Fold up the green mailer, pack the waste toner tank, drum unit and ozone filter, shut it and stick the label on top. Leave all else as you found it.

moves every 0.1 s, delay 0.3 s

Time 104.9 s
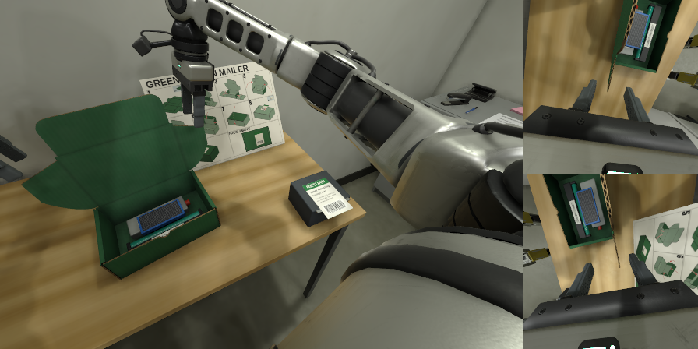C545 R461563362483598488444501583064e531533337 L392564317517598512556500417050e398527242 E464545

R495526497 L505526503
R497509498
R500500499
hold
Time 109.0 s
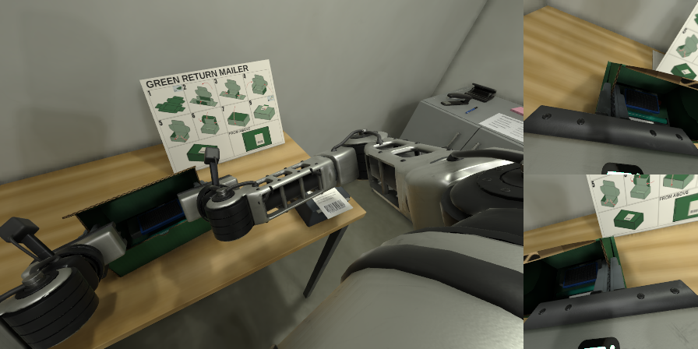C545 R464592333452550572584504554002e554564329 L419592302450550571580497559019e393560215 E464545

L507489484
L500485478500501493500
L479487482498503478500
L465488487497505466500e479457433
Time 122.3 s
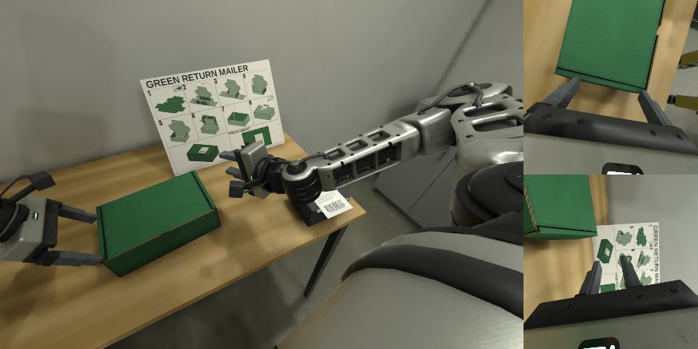C545 R483583345427531561477405520034e586541326 L413603303541587527556499417104e397566218 E464545

R562498497505500506500
R560501489504500505500e521471463
R558505480503500504500e516474467
R555507473502500503500
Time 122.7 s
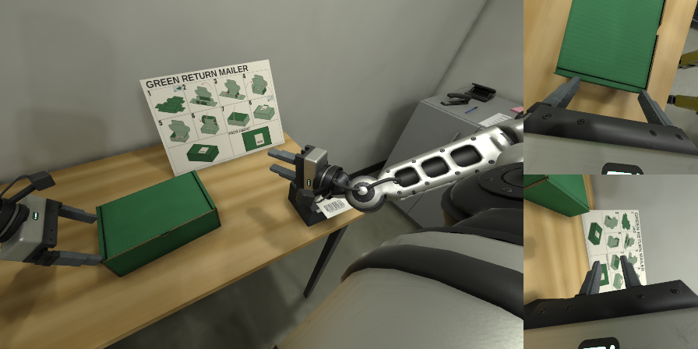C545 R511581345424515563488401509034e607529308 L413603304541587527556499417104e397566218 E464545

R551508466501500503500
R549508463
R548510462500500502500e495494507
R537521470500500503500e490516529
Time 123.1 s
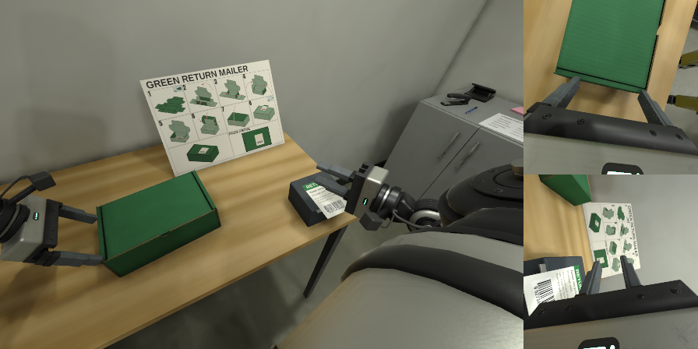C545 R537583335423509563493400506034e614517293 L413603304541587527556499417104e397566218 E464545

R523534481e487539540
R508539494e485548535
R496537504
R492525506
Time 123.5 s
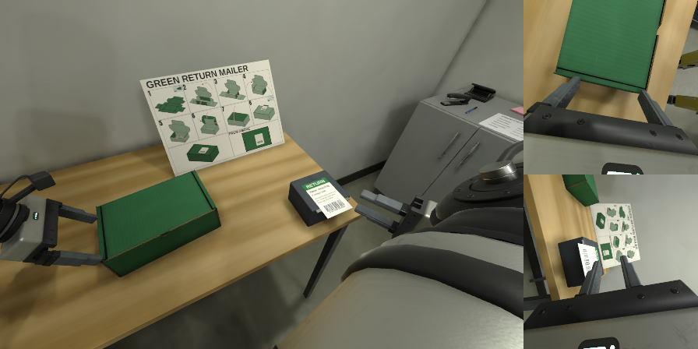C545 R556591320423507563496400507034e612515297 L413603304541587527556499417104e397566218 E464545

R495510504
hold
hold
hold
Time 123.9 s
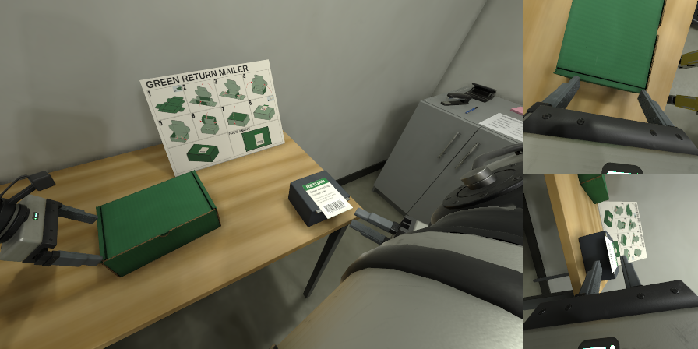C545 R556603319423506563497400506034e607531307 L413603303541587527556499417104e397566218 E464545

hold
hold
R499501502
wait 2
R488501510
R479502518500501500500
R481501516
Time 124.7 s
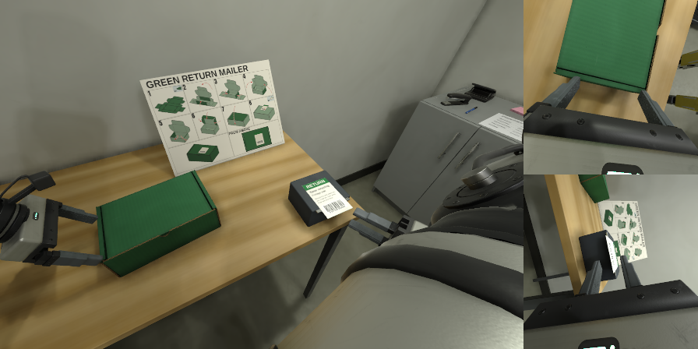C545 R556604320423506563497400506034e607532308 L413603303541587527556499417104e397566218 E464545

R488501510
hold
hold
R499500501
